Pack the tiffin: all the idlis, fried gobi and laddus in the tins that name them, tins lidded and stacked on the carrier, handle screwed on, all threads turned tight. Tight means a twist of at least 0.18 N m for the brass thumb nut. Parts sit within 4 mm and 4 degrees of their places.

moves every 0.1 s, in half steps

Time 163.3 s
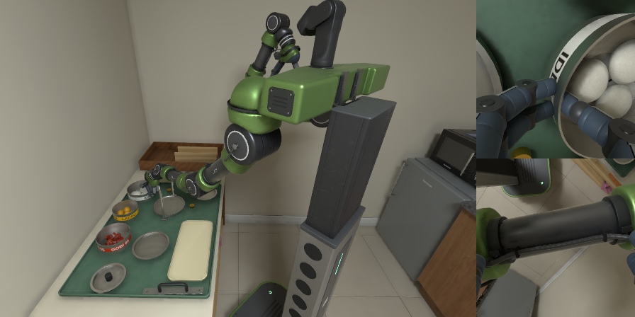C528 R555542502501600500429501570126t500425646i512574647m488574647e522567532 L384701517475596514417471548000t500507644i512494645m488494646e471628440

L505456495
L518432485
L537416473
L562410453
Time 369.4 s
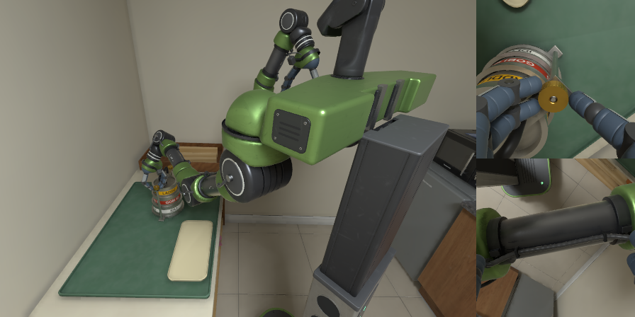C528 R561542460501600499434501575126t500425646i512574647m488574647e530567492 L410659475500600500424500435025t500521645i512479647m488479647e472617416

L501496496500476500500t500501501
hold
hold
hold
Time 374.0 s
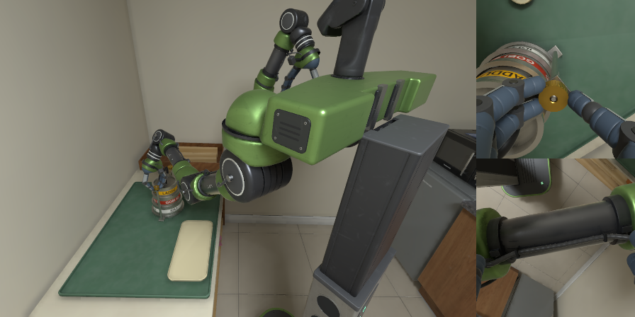C528 R562542460501600499434501575126t500425646i512574647m488574647e530567492 L410659475500600500423501436020t500519646i512482647m488482647e472617416

L500500498500592500500t500491496i500507497m500507497
L502500498500612502500i500508497
L502498498500624502500
L502498500502628502500
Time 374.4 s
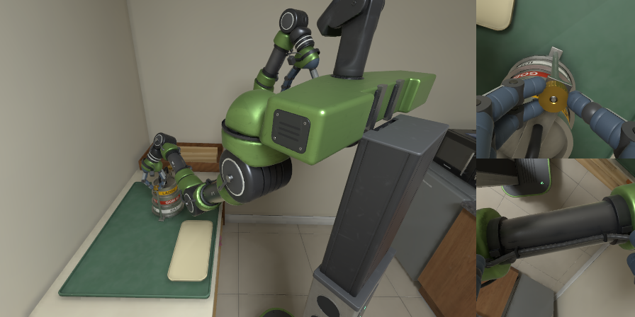C528 R561542460501600499434501575126t500425646i512574647m488574647e530567492 L410659476501600500401501486019t500518645i512483646m488483647e476624411

L502498500502628502500i500506498
L502498498502628502500
L502498500502622502500
L500496498502592502500
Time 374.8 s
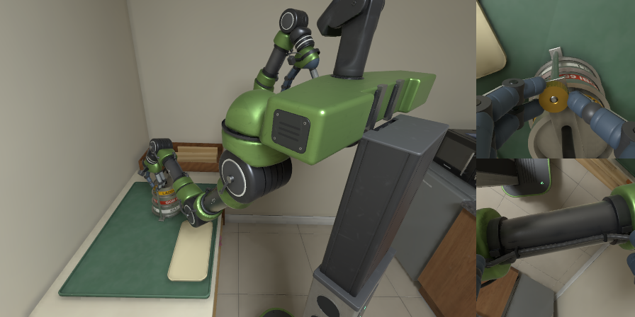C528 R561542460501600499434501575126t500425646i512574647m488574647e530567492 L410659476501600500413501549019t500519645i512483646m488483646e477631404

L500496498502556502500
hold
L502498498
hold
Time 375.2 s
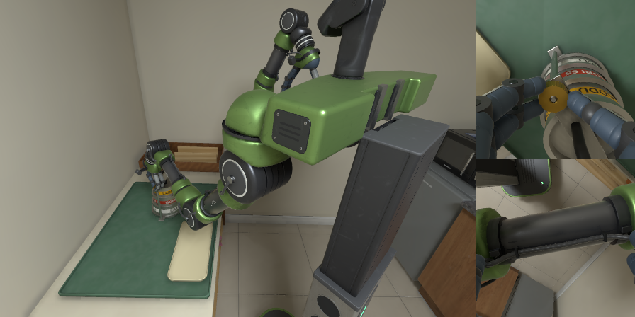C528 R562542460501600499434501575126t500425646i512574647m488574647e530567492 L410659476500600500423500563019t500518645i512483646m488483647e476632401

hold
L502498498500496500500t500493498i500505499m500505499
L502498498500490500500t500498499i500502499m500502499
L502498498500480500500t500501500i500499500m500499500
L502498498500464500500t500502500i500498500m500498500
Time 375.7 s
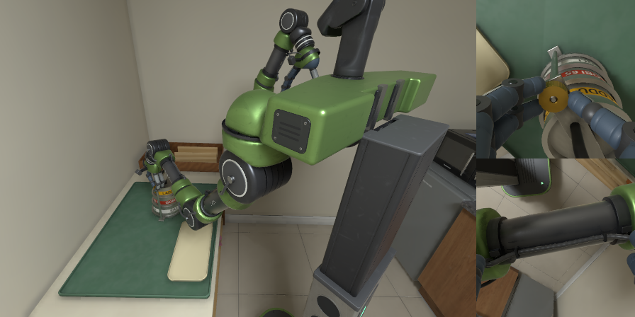C528 R562542460501600499434501575126t500425646i512574647m488574647e530567492 L410659476500600500420500560020t500519645i512482647m488482647e476632402

L501498496500436500500t500502500i500498500m500498500
L501498496500408500500
L500498498500388500500
L500496498500378502500i500499500m500499500
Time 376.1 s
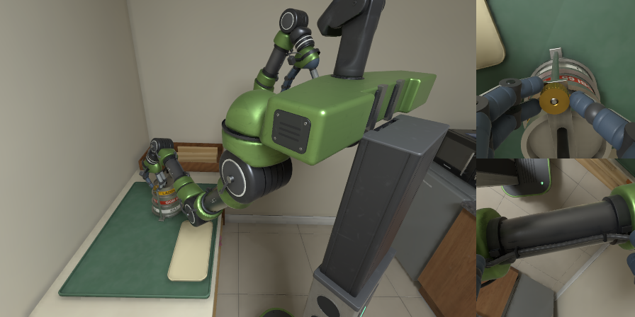C528 R561542460501600500434501575126t500425646i512574647m488574647e530567492 L410659475501600500405501533024t500521645i512481647m488480647e477630405

L500496498500372502500
L502496498498372502500
L502496498498370500500
L501496496498376500500
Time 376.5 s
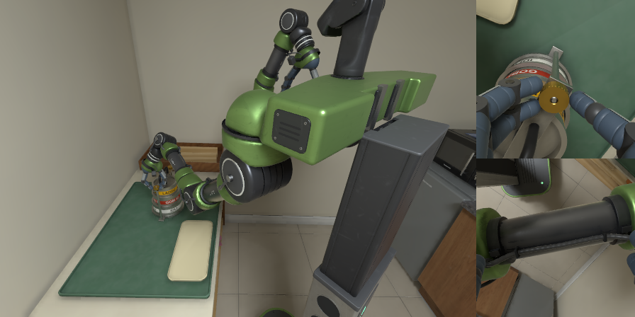C528 R562542460501600499434501575126t500425646i512574647m488574647e530567492 L410659475501600501408501461025t500521645i512480647m488479647e475622412

L499496496498408502500
L501496496498444502500
hold
hold
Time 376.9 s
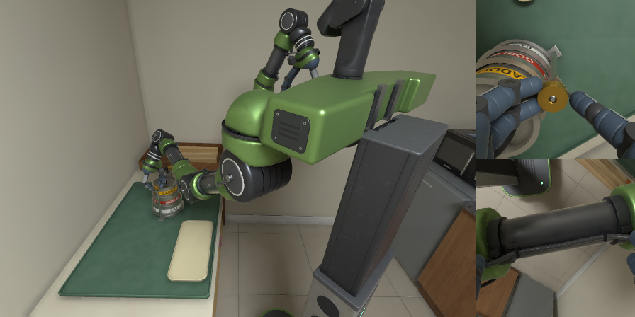C528 R561542460501600499434501575126t500425646i512574647m488574647e530567492 L410659475500600500431500428025t500521645i512480647m488479647e472615417

L502498498
hold
hold
L500498498500504500500t500496500i500504500m500505500
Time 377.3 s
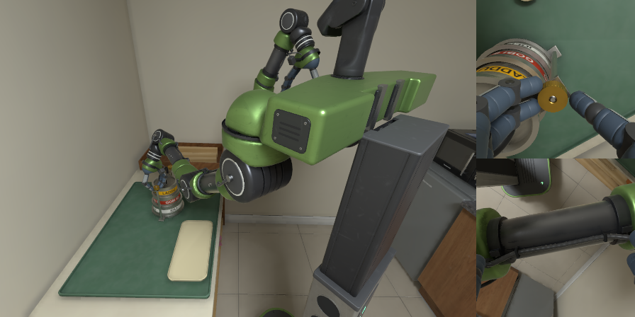C528 R562542460501600500434501575126t500425646i512574647m488574647e530567492 L410659475500600500431500427025t500521645i512480647m488479647e472615417

L500500498500510500500t500495500i500505500
L500500498500522500500i500505500m500506500
L500500498502536500500t500499500i500502499m500502499
L500500498502564500500t500497498i500504498m500504498
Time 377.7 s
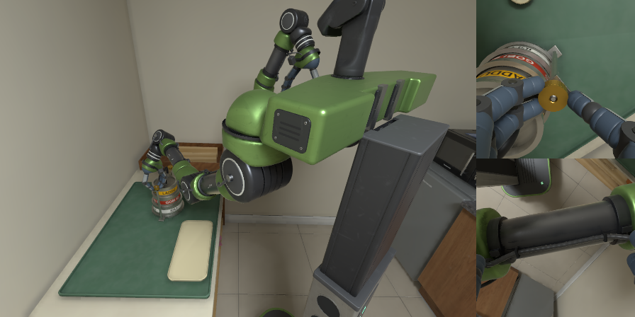C528 R562542460501600499434501575126t500425646i512574647m488574647e530567492 L410659475500600500423500436020t500519646i512481647m488482647e472616416

L500500498502592500500t500493497i500506497m500506497
L502498498500614502500t500492497i500508498m500507498
L502498498500624502500i500507498m500506498
L502498498501628504500
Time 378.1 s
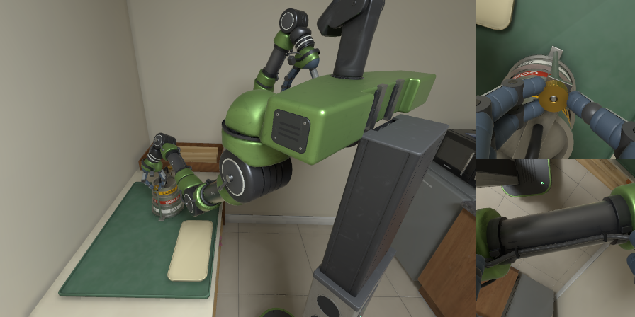C528 R561542460501600499434501575126t500425646i512574647m488574647e530567492 L410659476501600500401501487018t500518645i512482646m488483646e476625410

L500498498500628502500
L500498498500628502500
L500498498502622502500
L500496498502592502500
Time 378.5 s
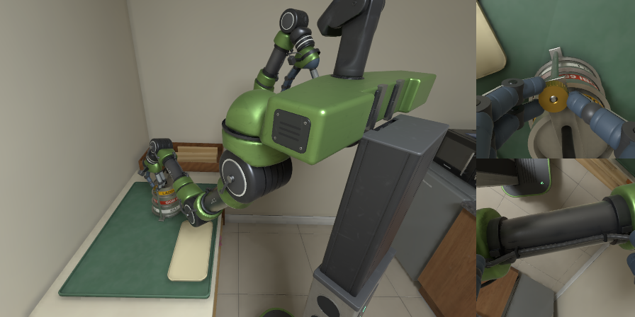C528 R562542460501600499434501575126t500425646i512574647m488574647e530567492 L410659476501600499413501550018t500518645i512483646m488483646e477630404

L500496498502556502500
L500496498502526502500
hold
hold
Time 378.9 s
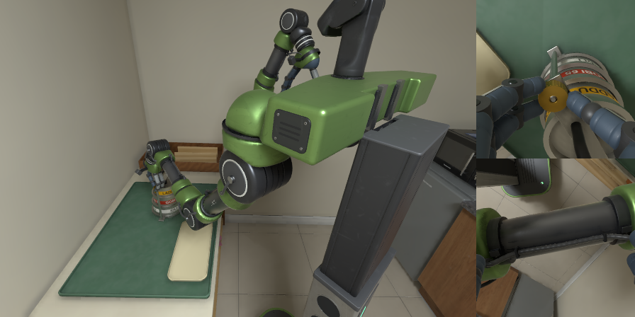C528 R562542460501600499434501575126t500425646i512574647m488574647e530567492 L410659476500600500423500564018t500518645i512482647m488483646e476632401

hold
L499498496500496500500t500494498i500505498m500504499
L499498496500490500500t500498500i500502500m500501500
L499498496500478500500t500501500i500499500m500499500
L499498496500462498500t500502500i500498500m500498500
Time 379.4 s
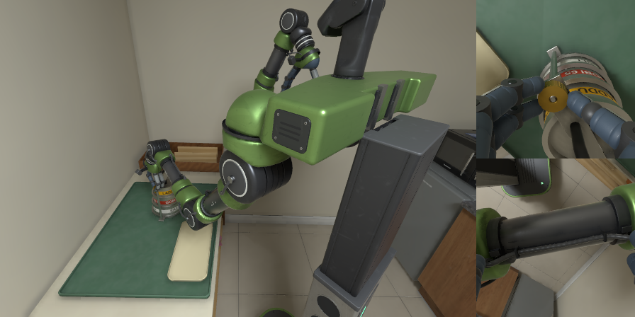C528 R562542460501600499434501575126t500425646i512574647m488574647e530567492 L410659476499600501421499561020t500518645i512482647m488482647e477632401

L499498496500434498500
L501498496500408498500
L502498498500388500500
L502496498500376502500
